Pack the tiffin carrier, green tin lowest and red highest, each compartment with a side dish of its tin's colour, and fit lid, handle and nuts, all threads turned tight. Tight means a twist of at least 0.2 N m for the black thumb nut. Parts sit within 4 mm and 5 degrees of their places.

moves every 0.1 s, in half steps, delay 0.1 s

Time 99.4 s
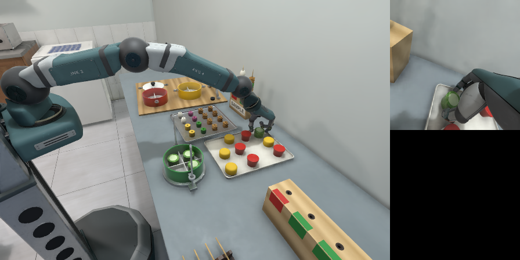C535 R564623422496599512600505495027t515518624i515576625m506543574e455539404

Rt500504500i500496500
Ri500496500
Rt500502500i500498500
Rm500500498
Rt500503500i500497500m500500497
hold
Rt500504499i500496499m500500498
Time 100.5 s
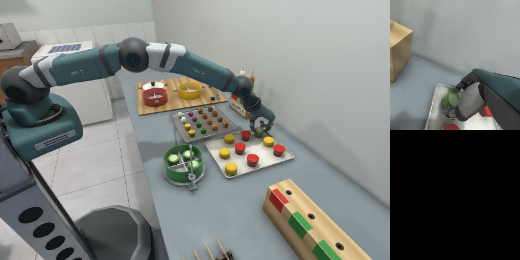C535 R564622422496599512600505495021t515522624i515572625m506544570e455539404

R489424494
R482406487500502500500
R469402480
R456408470500504500500
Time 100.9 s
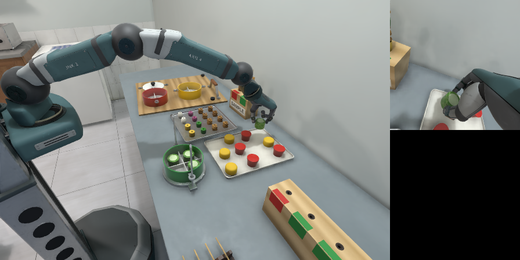C535 R562608421496599512600504494021t515522624i515572626m506544569e452528403

R442420461500506500500
R430436452499506502500
R422454445499508502500
R416470440499508502500
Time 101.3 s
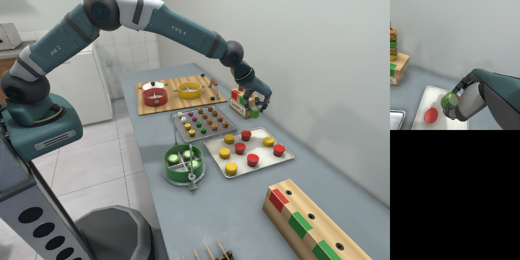C535 R551592413497599512600504491021t515522624i515572625m506544569e441507400

R412484439499510502500
R410492438499510502500
R413498437499510502500
R411500436499512502500
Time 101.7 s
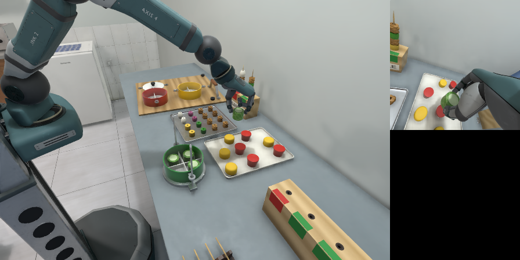C535 R533587401498599513599504484020t515522624i515571625m506544569e427492395

R411502436499512502500
R411500436499514502500
R411500435499514502500
R411500436499514502500
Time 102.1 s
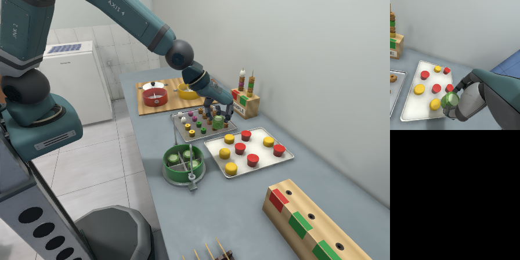C535 R514587389499599513597504475020t515522624i516571625m506544569e414483391

R411500436499516502500
R413502437500516500500
R413504435500518500500
R425522444499516502500
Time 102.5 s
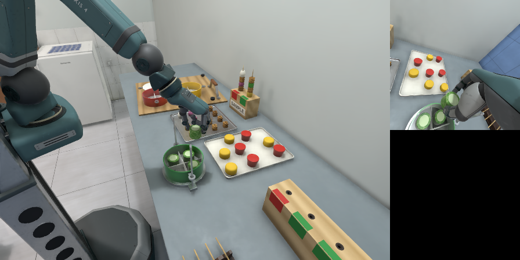C535 R496587376501599513594504465020t515522624i516571625m506544569e401477389

R443548457499512502500
R468568473499508502500
R487572484
R496558494
